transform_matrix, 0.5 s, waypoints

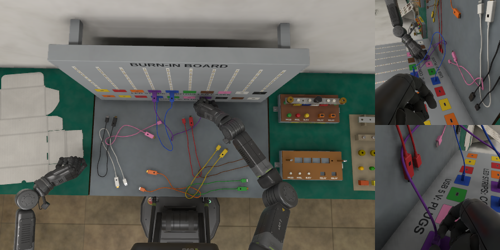R 607 -113 78, 81 -1 -59, -3 100 -7, 5, tips 20 33 106, 18 59 107, 6 46 63, -11 43 55, -22 42 51. L 350 416 163, 81 0 -58, 0 100 0, 16, tips 17 -25 106, 17 -69 108, 6 -43 74, -10 -40 66, -21 -39 60. Base. Camera 339 -29 1275, 13 -1 -99, 1 -100 1
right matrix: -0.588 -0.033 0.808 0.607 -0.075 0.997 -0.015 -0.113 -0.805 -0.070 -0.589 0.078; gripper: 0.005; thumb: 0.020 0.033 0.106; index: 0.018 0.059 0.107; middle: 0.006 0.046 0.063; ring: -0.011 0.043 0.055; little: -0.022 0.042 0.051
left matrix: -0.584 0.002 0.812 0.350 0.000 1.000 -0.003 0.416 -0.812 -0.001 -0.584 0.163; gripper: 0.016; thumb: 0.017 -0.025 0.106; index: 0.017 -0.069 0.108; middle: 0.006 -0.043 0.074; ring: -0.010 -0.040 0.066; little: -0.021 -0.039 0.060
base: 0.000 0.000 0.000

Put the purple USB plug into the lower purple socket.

right matrix: -0.662 -0.032 0.749 0.618 -0.068 0.998 -0.018 -0.114 -0.746 -0.063 -0.663 0.079; gripper: 0.000; thumb: 0.019 0.050 0.097; index: 0.022 0.042 0.098; ring: -0.010 0.043 0.055
left matrix: -0.585 0.002 0.811 0.352 0.000 1.000 -0.003 0.416 -0.811 -0.002 -0.585 0.163; thumb: 0.017 -0.024 0.107
